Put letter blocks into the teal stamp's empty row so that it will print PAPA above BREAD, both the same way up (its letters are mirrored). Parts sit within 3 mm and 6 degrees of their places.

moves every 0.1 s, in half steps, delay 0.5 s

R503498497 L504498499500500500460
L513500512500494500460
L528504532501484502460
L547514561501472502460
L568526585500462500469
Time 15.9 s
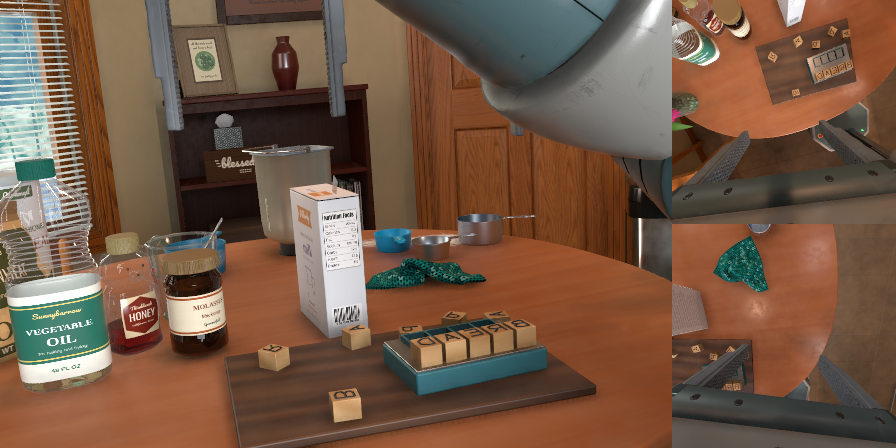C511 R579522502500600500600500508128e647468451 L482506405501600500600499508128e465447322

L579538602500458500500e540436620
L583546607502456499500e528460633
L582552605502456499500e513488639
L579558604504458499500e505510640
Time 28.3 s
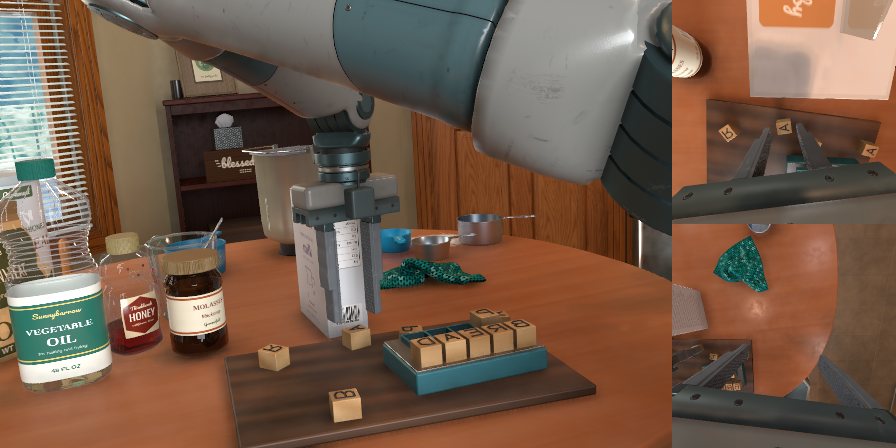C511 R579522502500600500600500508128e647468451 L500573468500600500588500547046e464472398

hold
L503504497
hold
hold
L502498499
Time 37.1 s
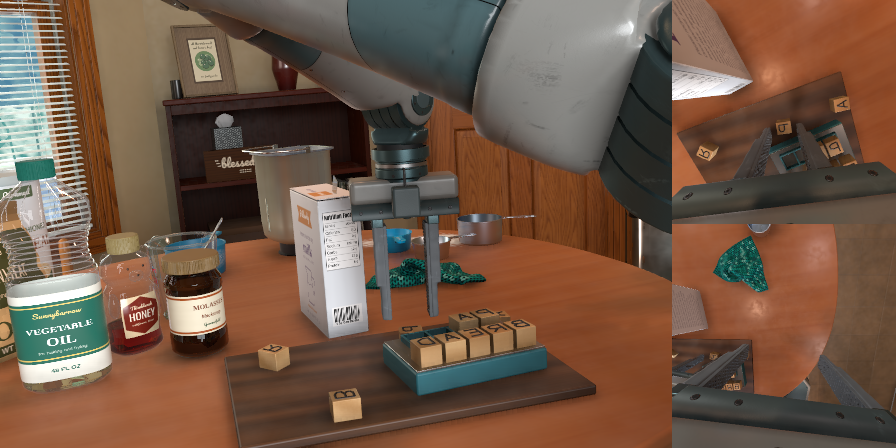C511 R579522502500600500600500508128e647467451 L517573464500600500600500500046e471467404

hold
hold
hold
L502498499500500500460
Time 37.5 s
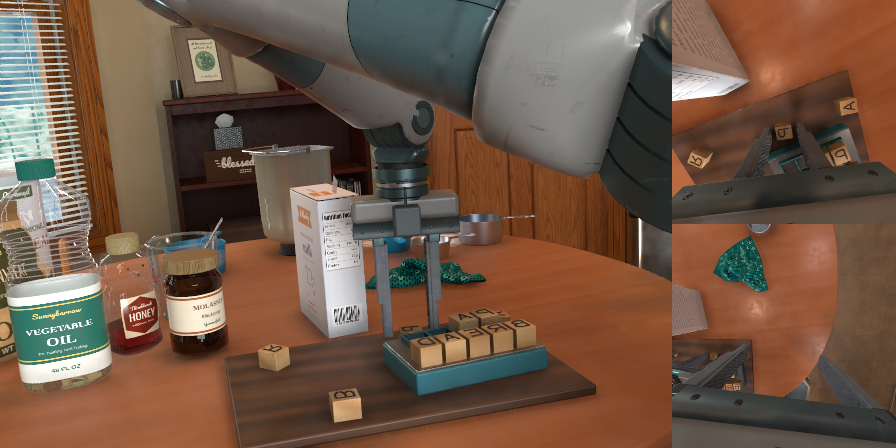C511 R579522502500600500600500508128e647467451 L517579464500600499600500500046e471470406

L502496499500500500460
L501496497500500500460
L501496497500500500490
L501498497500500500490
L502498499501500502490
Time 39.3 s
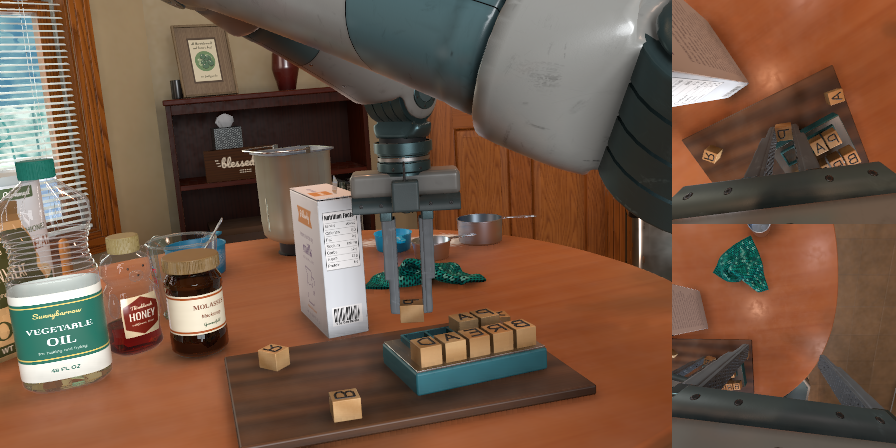C511 R579522502500600500600500508128e647467451 L518569462500600500599500486028e470466402

L519496467500580500500
L518506469498574501500
L515518477498560501500
L512526482498544501500
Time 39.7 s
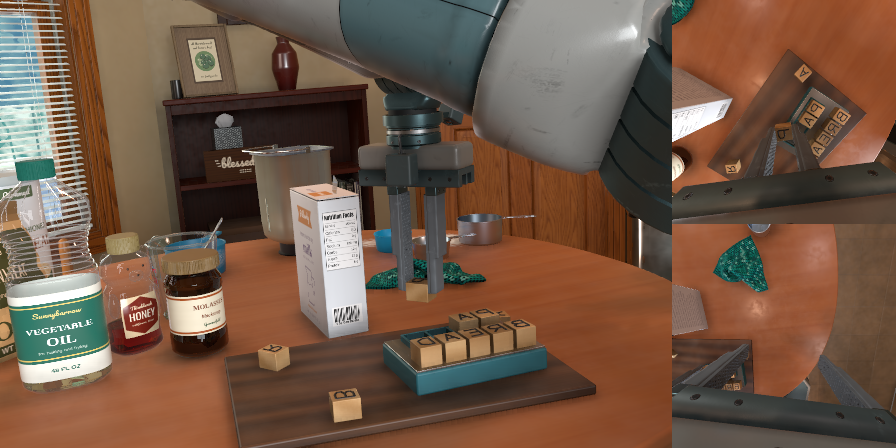C511 R579522502500600500600500508128e647468451 L521562457499600500581500441028e468465398

L506520489500524500500e494520507
hold
hold
hold
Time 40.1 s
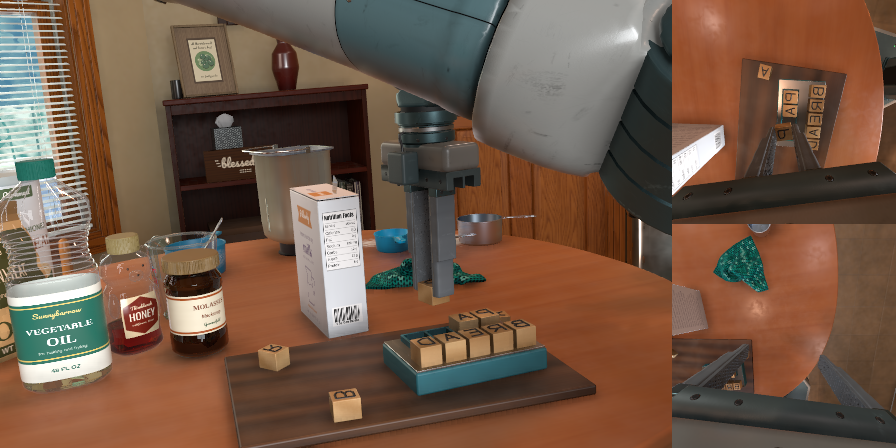C511 R579522502500600500600500508128e647468451 L524562451499600500543500410028e466466396

L504498499500500500500
hold
hold
hold
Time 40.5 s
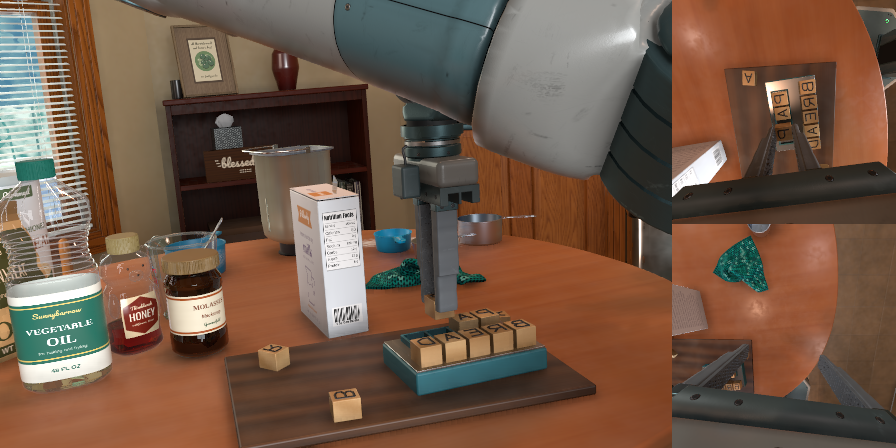C511 R579522502500600500600500508128e647468451 L525566450499600500529500404028e465468397

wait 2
L503510497
L503524497e507500512
L503528497e512494515
L502522499e514490514
L502514499e511494511
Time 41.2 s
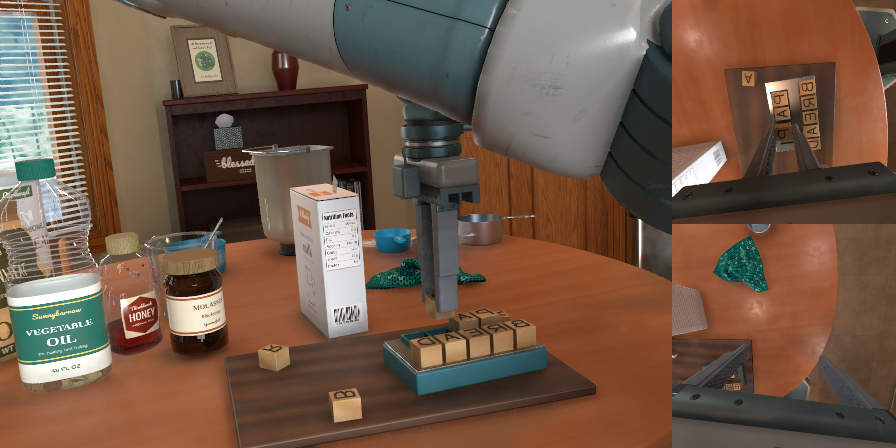C511 R579522502500600500600500508128e647468451 L525566450499600500529500404028e465469397

L502508499
hold
hold
hold
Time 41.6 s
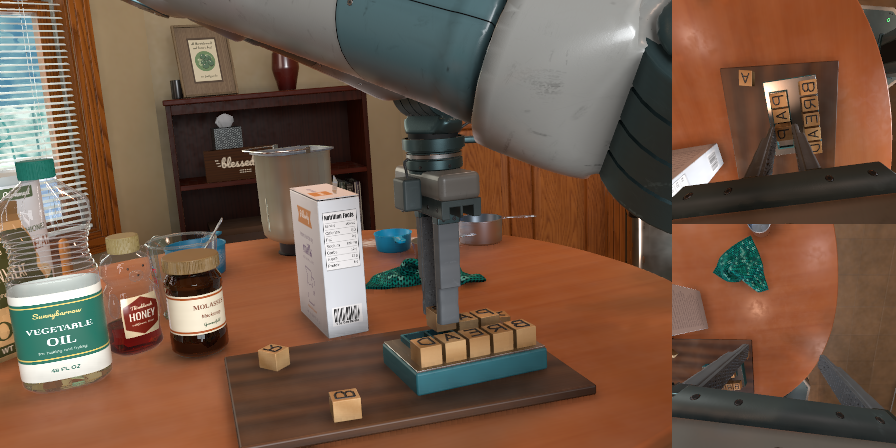C511 R579522502500600500600500508128e647467451 L525570449499600500529500404028e466468398

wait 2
L502502499
L502504499
hold
L501502497
hold
L503500497
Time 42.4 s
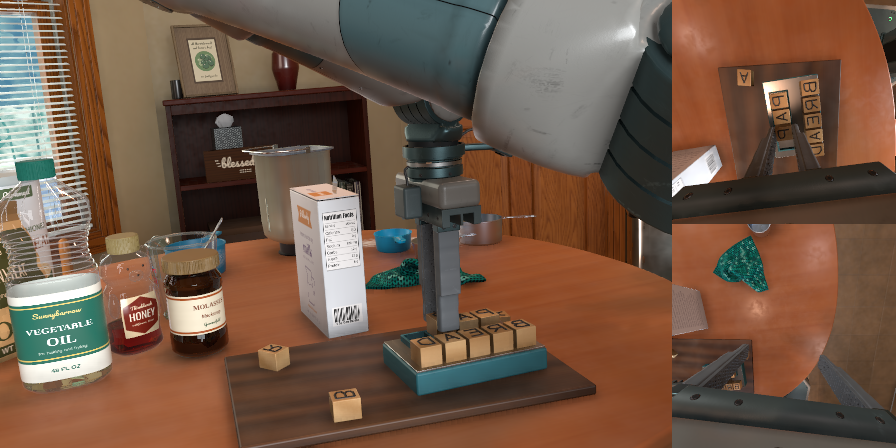C511 R579522502500600500600500508128e647468451 L525571449499600500529500404028e467467399

hold
hold
L502498499
hold
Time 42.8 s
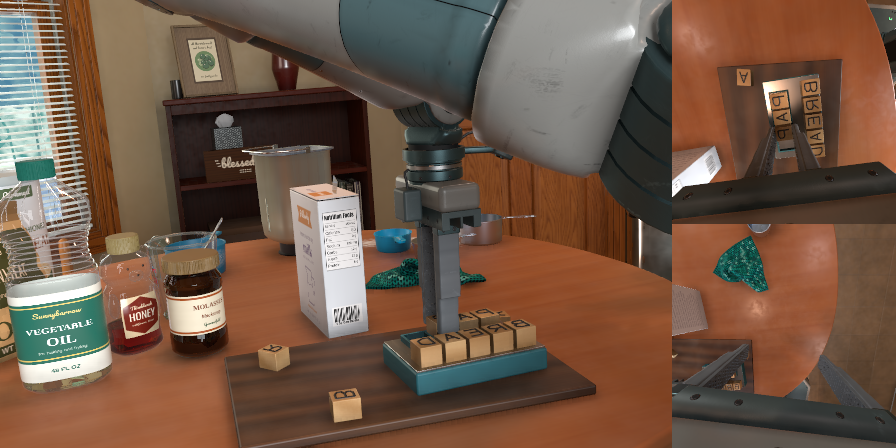C511 R579522502500600500600500508128e647468451 L525572450499600500529500404028e468468400

hold
hold
L502500499
hold
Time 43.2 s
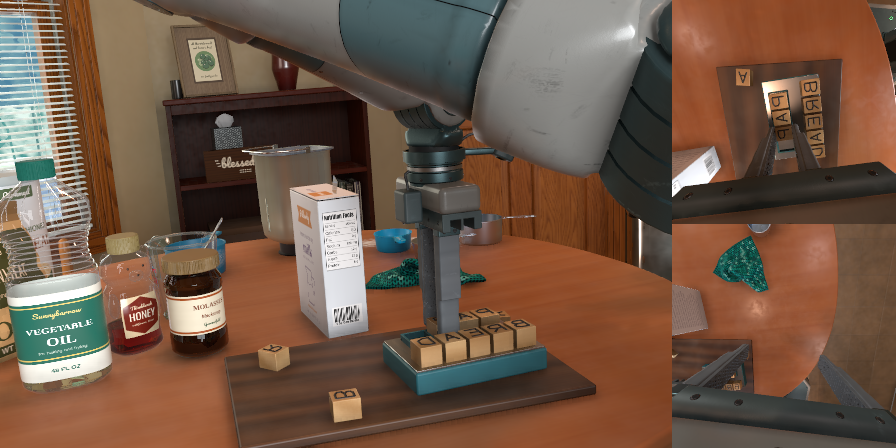C511 R579522502500600500600500508128e647468451 L525573449499600500529500404028e468468400

hold
hold
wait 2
L503500497
hold
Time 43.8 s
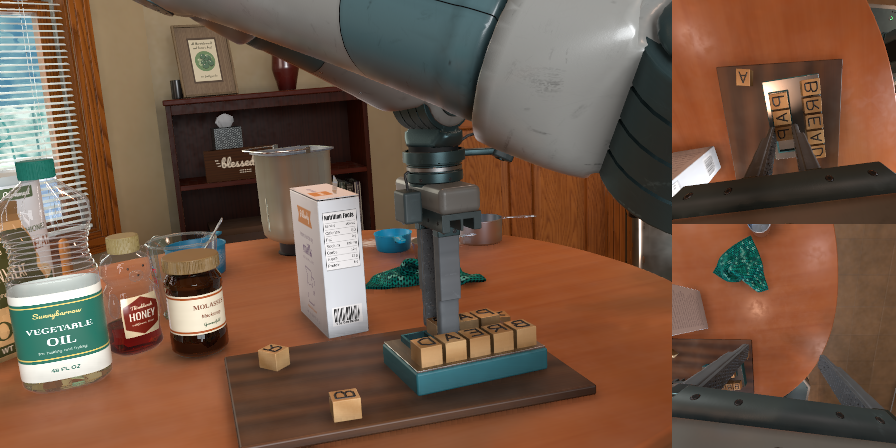C511 R579522502500600500600500508128e647467451 L525573449499600500529500404028e468468400

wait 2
L502498499500500500518
L504494499
L504476499
L504456500500496500500
L513454512500476500500
L527466524500454500500
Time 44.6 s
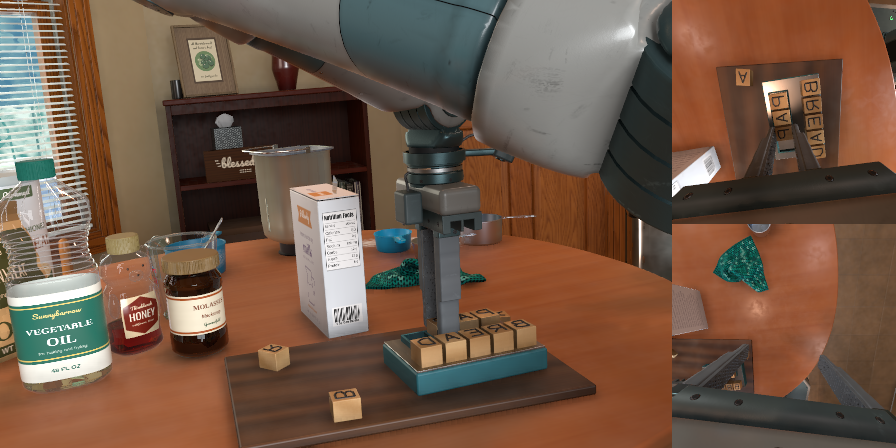C511 R579522502500600500600500508128e647468451 L525573449499600500529500404028e468468400

L540484536500432500500
L545494543502422499500e548482550
L548500546502416499500e551486553
L548502546502414499500
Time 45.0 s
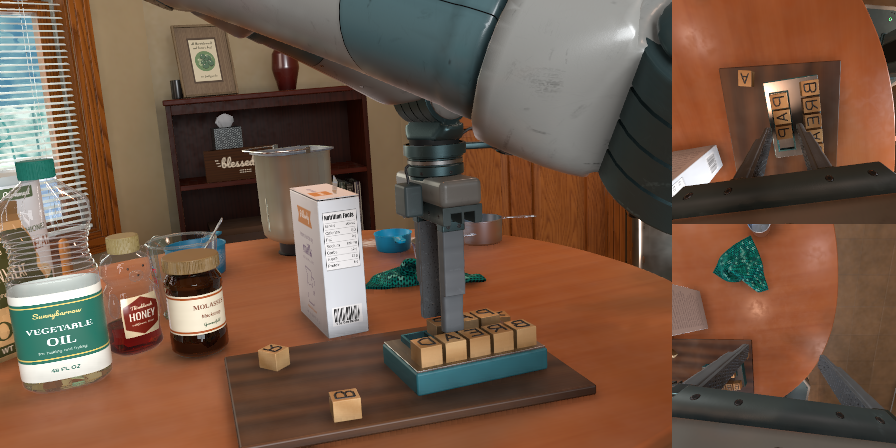C511 R579522502500600500600500508128e647468451 L525570450499600500530500405046e468466399

L548506546500414500500
L548510546500414500500e560494554
L548514546502418499500e544516552
L545518543502422499500e536524548
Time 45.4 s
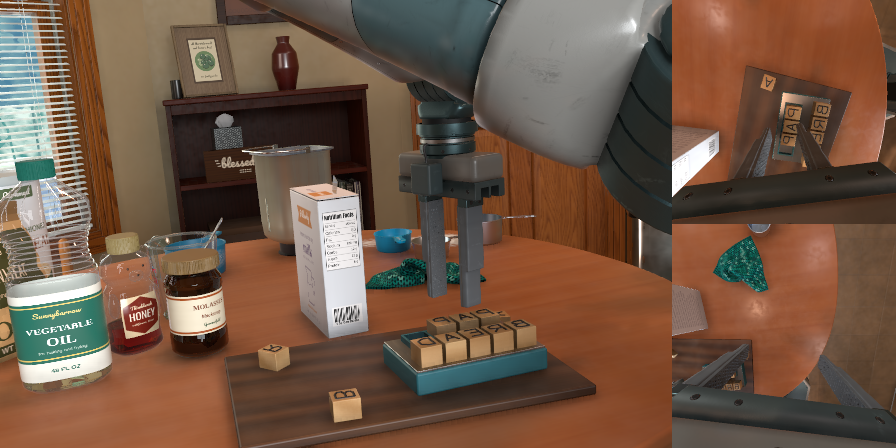C511 R579522502500600500600500508128e647467451 L531566455499600500562500421046e474461404

L535524534502436499500e528530543
L527528524502454499500e518534534
L515520511502474499500e506530521
Le500520511
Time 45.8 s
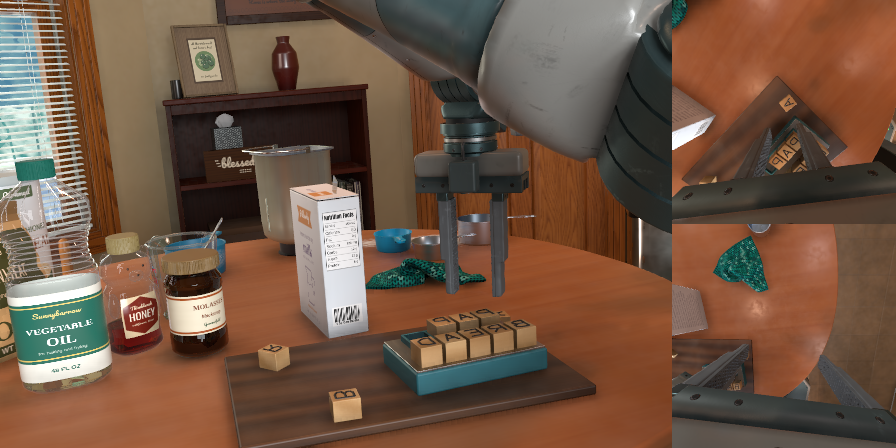C511 R579522502500600500600500508128e647467451 L539567464499600499593500464046e485458414

hold
L501498497
hold
L502502499
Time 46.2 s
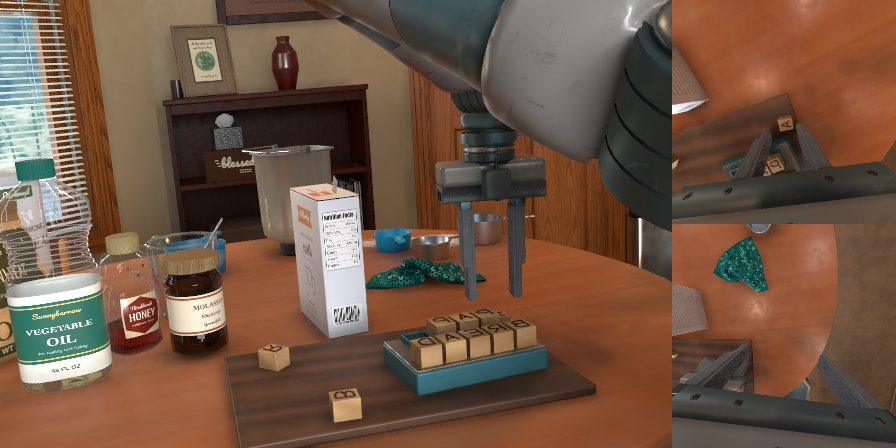C511 R579522502500600500600500508128e646467451 L546571471500600500600500505046e490462421

L502518499
L501534497e502528516
L501540497e500532517
L501530497e501528514
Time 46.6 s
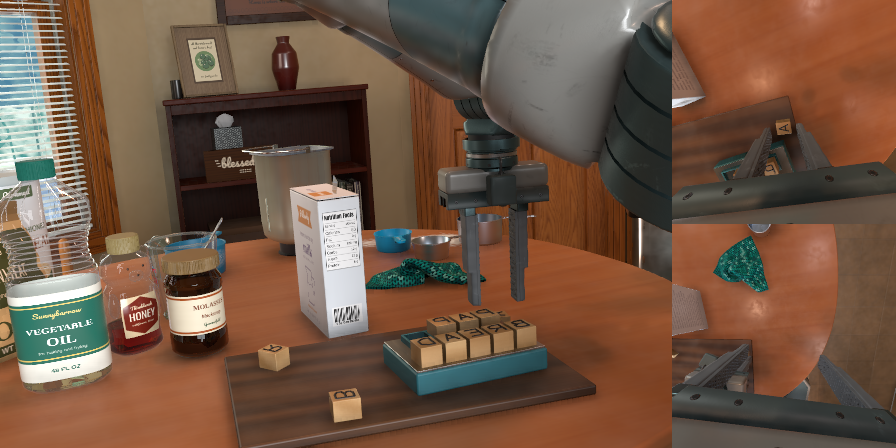C511 R579522502500600500600500508128e647467451 L546573471500600500600500510046e490464422

L502516499e502518510
Le502510506
hold
hold
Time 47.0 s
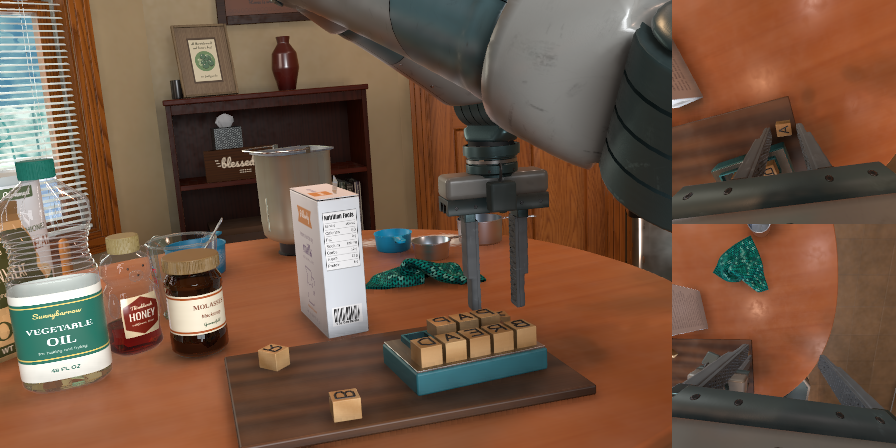C511 R579522502500600500600500508128e647467451 L546576471500600500600500510046e490466423

hold
L501498497500500500460
L504498499500500500460
L504498499500500500460
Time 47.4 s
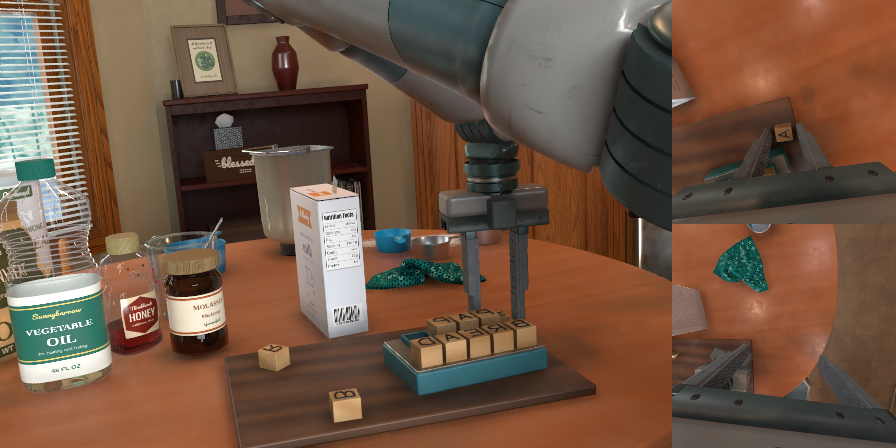C511 R579522502500600500600500508128e647467451 L546580472500600500600500509046e490469424

L504498499500500500490
L502498499500500500490
L501498497500500500490
hold
L501498497
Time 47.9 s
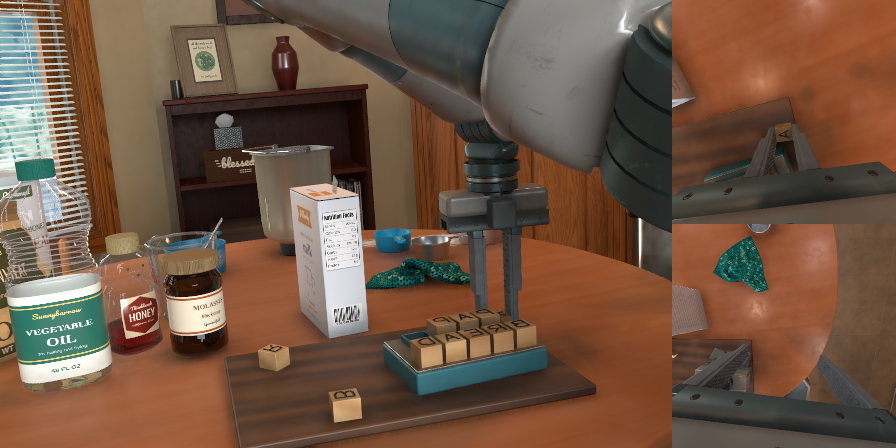C511 R579522502500600500600500508128e646468451 L546580472500600500600500509028e490469424

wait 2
L502480499
L501460497501502502500
L491432488501516502500
L477418475501534502500
L459422462500558500500e444486445
L446440450498576501500e433502438
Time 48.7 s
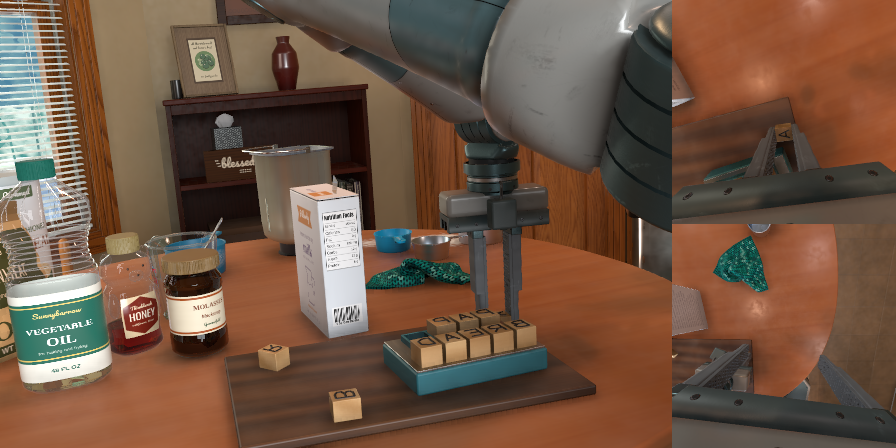C511 R579522502500600500600500508128e646468451 L546580472500600500600500509028e490469424

L438462445498586501500
L437478443498590501500
L437488443498590501500
L440496444499590503500
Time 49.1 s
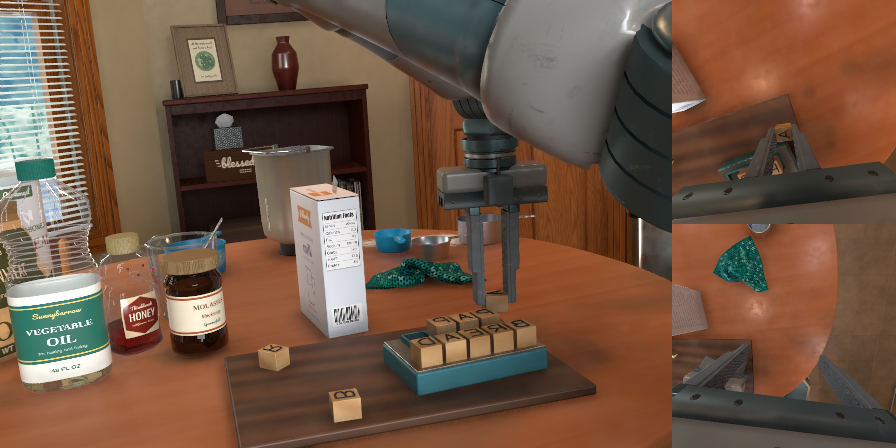C511 R579522502500600500600500508128e647468451 L545570470500600501600500501028e488464420

L440504446499586503500e451512442
L444510449498582501500
L455516457498568501500
L467520466500550500500
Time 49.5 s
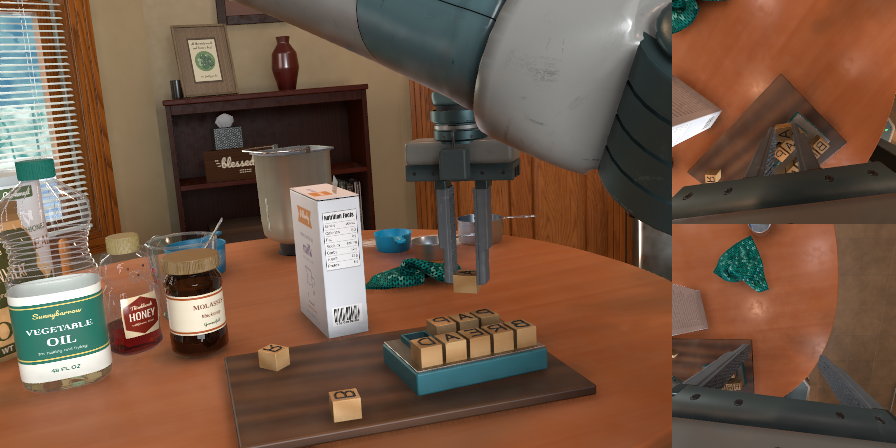C511 R579522502500600500600500508128e646468451 L533562460500600501584500446028e472466404

L482516481501528502500
hold
hold
hold
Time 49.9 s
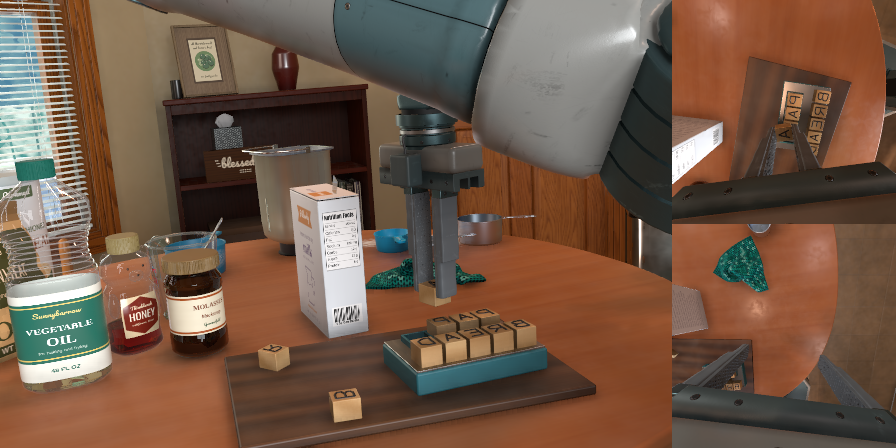C511 R579522502500600500600500508128e647467451 L523563452500600500551500414028e465468396

L501496497500500500500
hold
hold
L502498499
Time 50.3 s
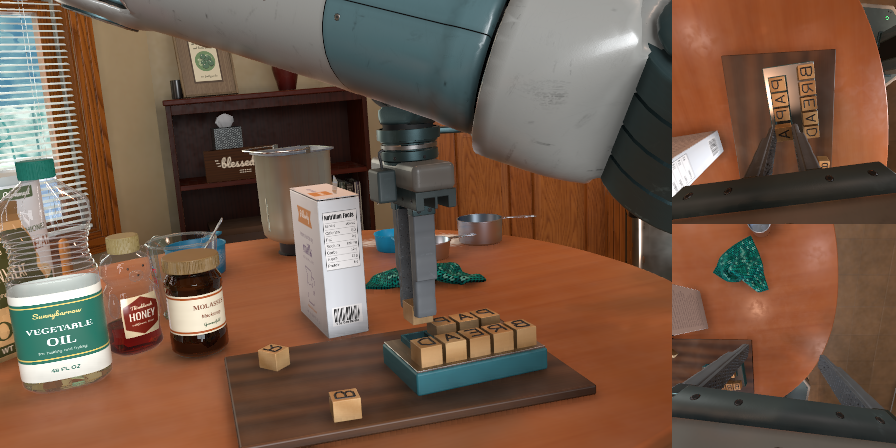C511 R579522502500600500600500508128e647467451 L518566447500600500530500405028e461471391

hold
L502506499
L502518499
L503526497e507500512
